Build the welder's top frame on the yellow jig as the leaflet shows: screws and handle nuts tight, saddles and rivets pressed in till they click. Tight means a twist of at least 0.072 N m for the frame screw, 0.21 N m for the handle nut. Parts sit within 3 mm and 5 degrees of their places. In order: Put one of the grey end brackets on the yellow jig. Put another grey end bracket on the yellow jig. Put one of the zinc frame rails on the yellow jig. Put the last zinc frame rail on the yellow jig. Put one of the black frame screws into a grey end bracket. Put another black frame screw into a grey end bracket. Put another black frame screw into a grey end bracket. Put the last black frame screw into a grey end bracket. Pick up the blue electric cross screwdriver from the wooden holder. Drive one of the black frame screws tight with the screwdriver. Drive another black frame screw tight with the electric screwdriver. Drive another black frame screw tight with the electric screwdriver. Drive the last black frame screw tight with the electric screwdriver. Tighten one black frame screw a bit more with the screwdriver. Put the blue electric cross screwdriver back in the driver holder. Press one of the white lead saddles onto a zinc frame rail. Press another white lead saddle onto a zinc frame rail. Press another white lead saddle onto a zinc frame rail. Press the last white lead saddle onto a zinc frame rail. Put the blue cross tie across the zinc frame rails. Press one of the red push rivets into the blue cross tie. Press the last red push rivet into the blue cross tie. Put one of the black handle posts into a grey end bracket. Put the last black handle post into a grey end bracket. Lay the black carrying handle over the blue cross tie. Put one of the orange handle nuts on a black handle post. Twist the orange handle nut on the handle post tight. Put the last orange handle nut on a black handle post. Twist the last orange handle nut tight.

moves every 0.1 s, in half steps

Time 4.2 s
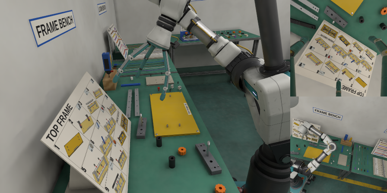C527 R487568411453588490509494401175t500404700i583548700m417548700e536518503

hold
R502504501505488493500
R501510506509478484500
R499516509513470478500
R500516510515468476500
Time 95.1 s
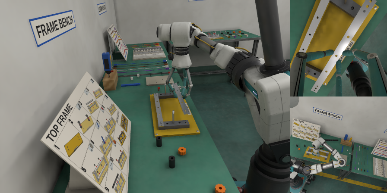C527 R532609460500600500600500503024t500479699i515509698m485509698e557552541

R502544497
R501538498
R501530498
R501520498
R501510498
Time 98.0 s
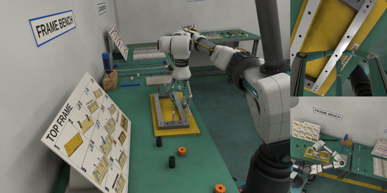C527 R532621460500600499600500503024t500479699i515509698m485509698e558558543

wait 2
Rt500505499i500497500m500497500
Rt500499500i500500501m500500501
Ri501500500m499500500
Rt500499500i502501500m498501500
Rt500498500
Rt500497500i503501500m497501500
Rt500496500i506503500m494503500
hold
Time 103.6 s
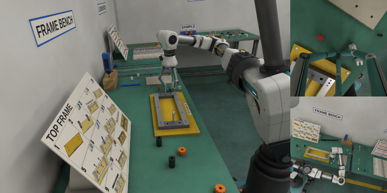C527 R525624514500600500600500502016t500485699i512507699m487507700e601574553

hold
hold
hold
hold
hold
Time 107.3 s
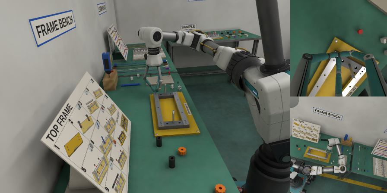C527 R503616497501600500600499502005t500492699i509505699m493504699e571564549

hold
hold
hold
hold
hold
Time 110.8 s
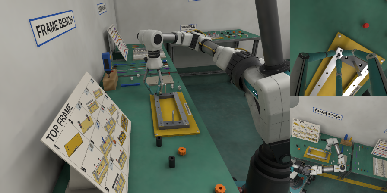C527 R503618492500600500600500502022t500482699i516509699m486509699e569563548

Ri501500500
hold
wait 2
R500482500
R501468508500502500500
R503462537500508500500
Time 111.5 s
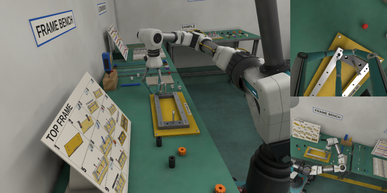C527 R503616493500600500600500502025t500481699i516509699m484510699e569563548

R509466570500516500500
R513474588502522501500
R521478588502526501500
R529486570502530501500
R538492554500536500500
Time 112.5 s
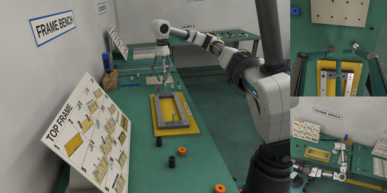C527 R516611520500600500590500457025t500481699i516509699m484510699e592570553

R545498540501540498500
R545498540501540498500
R545498540500538500500
R544498538500538500500
R544498538500538500500e546526498
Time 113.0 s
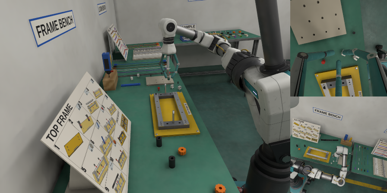C527 R527611529500600500573500432025t500481699i516509699m484510699e604574553

R544498538501540498500
R544500538500538500500e551516494
R543508536500530500500
R542520530500522500500
R539534525
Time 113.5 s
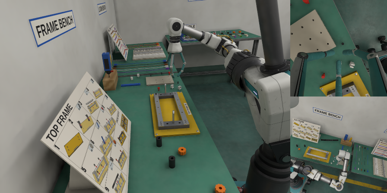C527 R536613537499600499553500415025t500481699i516509699m484510699e615578552

R535540520e558506487
R526528511
R514512505
R503500500
hold
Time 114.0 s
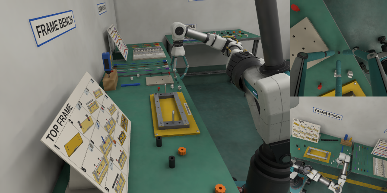C527 R541619540500600500552500414025t500481699i516509699m484510699e623578550

hold
R502504497
R503512500e510492497
R503516500
R503516500
R502516497502500501500
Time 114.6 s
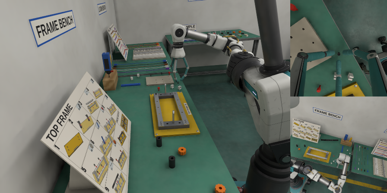C527 R541622540500600500552500414025t500481699i516509699m484510699e624577549

R504516498
R501510498
R501504498
hold
hold
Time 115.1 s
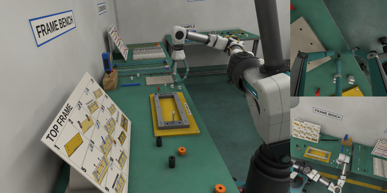C527 R541624540500600500552500414025t500481699i516509699m484510699e625577549

hold
Rt500504500i496498500m504498500
hold
Rt500504500m504498500
Rt500504500i496498500m504498500
Rt500504500i496498500m504498500
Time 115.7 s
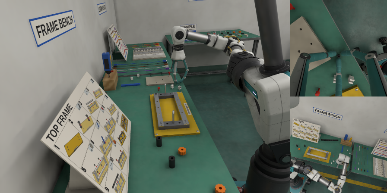C527 R541624540500600500552500414013t500487699i511507699m489507699e626578549

Rt500504500i496498500m504498500
Rt500504500i496498500m504498500
Rt500504500i496498500m504498500
Rt500501500i501500500m499500500
Rt500503499i495497498m505497498
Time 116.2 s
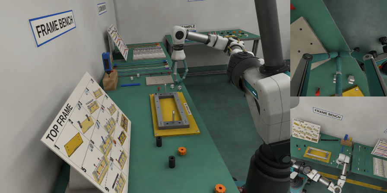C527 R541624540500600500552500414007t500491700i508505700m492505700e626577549

Rm505496497
Rt500504499i494496498m506496498
hold
Ri495497498
hold
hold
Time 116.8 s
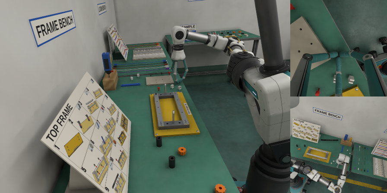C527 R541624540500600500552500414005t500491700i508505699m492505699e626578549

R501490498e500490500
R501482498
R502476497
R502472494e494486501
R499462477e489478502
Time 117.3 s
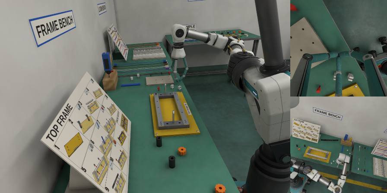C527 R541621540500600500552500414005t500491700i508505699m492504699e625576549

R495450455
R490454434
R488466420
R487480412
R484490408
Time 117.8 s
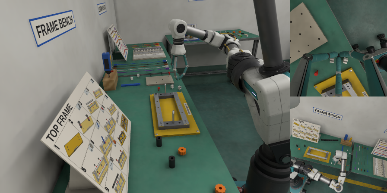C527 R539613527500600501552501414005t500491700i508505699m492504699e617573551

R483496407
R481498406t500504498m505498498
R481498406
R483498407
R483504417e431496500
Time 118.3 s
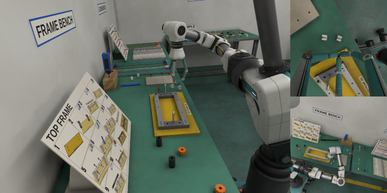C527 R534613508500600501552501414005t500491699i508505699m492505699e600573553

R483508427
R484514440
R484518450
R489512467e478498499
R497504483
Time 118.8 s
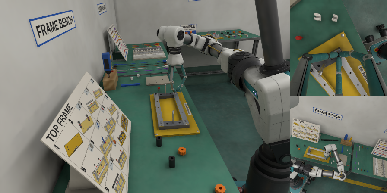C527 R530616494500600501552500414005t500492699i508505699m492505699e587572553

hold
R502498497
hold
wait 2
R503498500
R503500500
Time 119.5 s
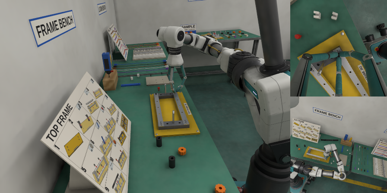C527 R530617493500600500552500414005t500492699i508505699m492505699e588572553

Rt500503499i494498498m505497498
hold
hold
R502498497
R502500497
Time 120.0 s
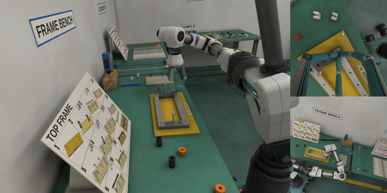C527 R530617493500600500552500414005t500491699i507505699m492505699e588572553

R502502497
R502502497
R502502497
R502502497
hold
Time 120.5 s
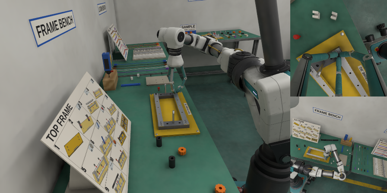C527 R530618493500600500552500414005t500491699i507505699m492505699e588572553

hold
Rt500502499i498498499m503499499
Rt500501500i500500501m500500501
Rt500499500i501501500m499501500
Rt500498500m498501500
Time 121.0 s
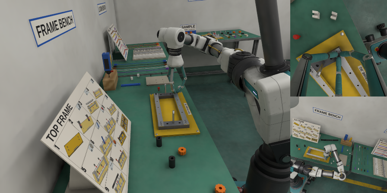C527 R530618493500600500552500414006t500491699i509506700m492505699e588572553

R501500498t500497500i501501499m497502500
Rt500497500i502502500m496502501
Rt500493500i507504500m491505501
Ri507503500m489506502
Rt500495500m489506502
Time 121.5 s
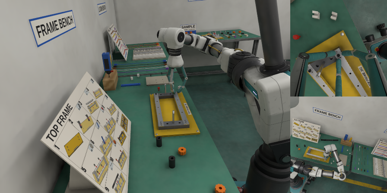C527 R530618493500600500552500414018t500484699i513509699m487508699e588572553

Rm498501500
hold
hold
R502478501m501499500
R503460510
R503456544
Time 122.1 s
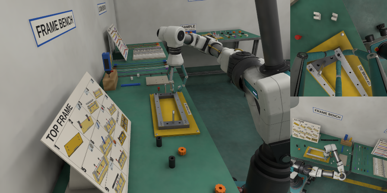C527 R530615494500600500552500414026t500481699i517510699m483510699e588572553

R504466581
R502478612
R498484624
R491490626
R485494624
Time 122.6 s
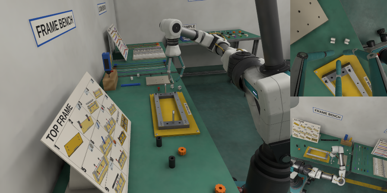C527 R530610517500600499552499414026t500481699i517510699m483510699e603572553

R482498622
R480500621
R479500623e507506500
R481500624
R481500624
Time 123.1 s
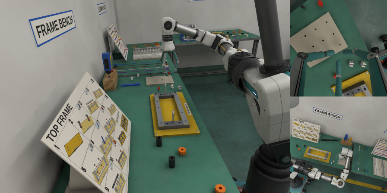C527 R526611545500600499552499414026t500481699i517510699m483510699e607572553

R480500621
R480498621
R480500621
R483504610
R484514594
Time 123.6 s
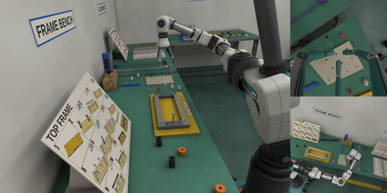C527 R522612573500600499552499414026t500481699i517510699m483510699e602573553

R487526574
R488534555
R492526531
hold
R500500500
